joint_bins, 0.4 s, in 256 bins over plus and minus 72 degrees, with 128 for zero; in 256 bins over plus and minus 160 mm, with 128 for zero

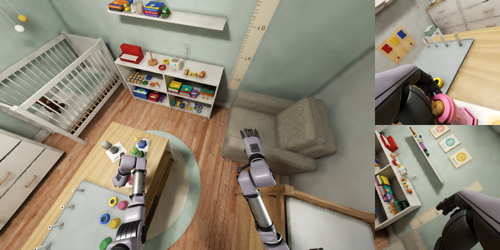R joints -25 12 128 -25 -43 16, 408 -369 1163, 42 -38 -82, 89 2 45, 96, tips 15 -12 123, 26 105 124, 5 106 125, -16 106 122, -40 102 103. L joints 10 -1 68 -31 -97 123, 392 365 930, 2 -2 -100, 52 -85 3, 47, tips 16 -12 124, 23 -74 126, 5 -74 125, -12 -43 55, -28 -40 51. Torso joints 784. Base. Camera 224 -12 1800, 48 -9 -87, -19 -98 0

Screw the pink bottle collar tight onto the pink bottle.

128 128 128 128 128 128 255 128 128 128 128 128 128 128 128 128 128 128 128 128 128 128 128 128 127 128 129 128 86 128 128 128 128 128 128 128 128 128 128 128 128 128 128 128 128 128 128 128
